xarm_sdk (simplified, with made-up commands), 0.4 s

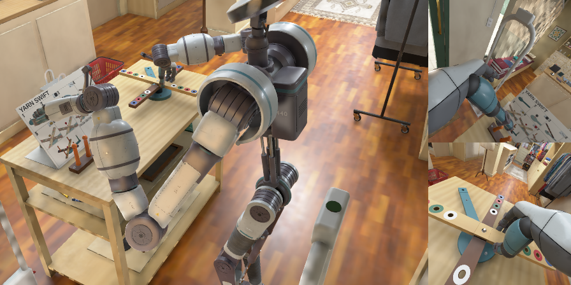R 717 -441 87, 17 1 -99, 3 -100 -1, 34, tips 21 30 153, 30 84 155, 6 85 154. L 620 341 383, 70 -44 -57, -47 -87 10, 119, tips 21 14 152, 30 -130 154, 6 -130 154. Base. Camera -439 1159 1182, 38 -70 -61, -88 -48 1
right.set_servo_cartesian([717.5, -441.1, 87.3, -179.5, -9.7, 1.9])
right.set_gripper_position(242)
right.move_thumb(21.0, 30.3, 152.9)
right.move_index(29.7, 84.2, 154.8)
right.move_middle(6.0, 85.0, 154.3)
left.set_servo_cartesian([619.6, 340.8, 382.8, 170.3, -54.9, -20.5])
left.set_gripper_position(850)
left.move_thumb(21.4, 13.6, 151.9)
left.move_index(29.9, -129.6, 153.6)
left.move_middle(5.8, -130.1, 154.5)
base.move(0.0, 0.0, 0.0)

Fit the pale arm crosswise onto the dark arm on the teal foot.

right.set_servo_cartesian([716.7, -441.0, 84.5, -179.5, -9.9, 1.9])
right.set_gripper_position(138)
right.move_thumb(23.6, 58.3, 144.9)
right.move_index(29.4, 65.1, 148.9)
right.move_middle(6.4, 76.0, 151.3)
left.set_servo_cartesian([619.3, 340.8, 382.6, 170.2, -54.9, -20.5])
left.move_thumb(21.3, 13.5, 151.9)
